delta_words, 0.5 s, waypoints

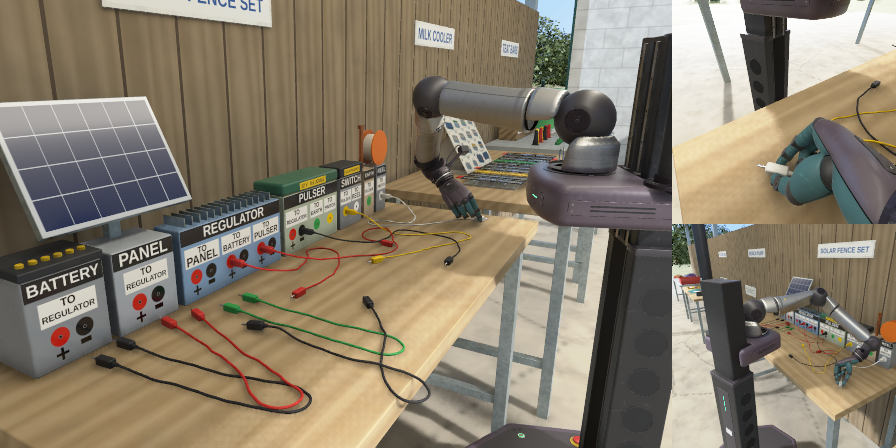R 416 403 1488, 57 82 5, 8 0 -100, 3, tips 15 33 124, 16 57 126, 6 44 69, -9 40 61, -21 40 55. Base. Camera 425, 0 27 96, 100 0 0

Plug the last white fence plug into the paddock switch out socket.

R left 3 up 70 cw 12 close 3t501510497i501491497m500500495r499501496l500501497 B500500500
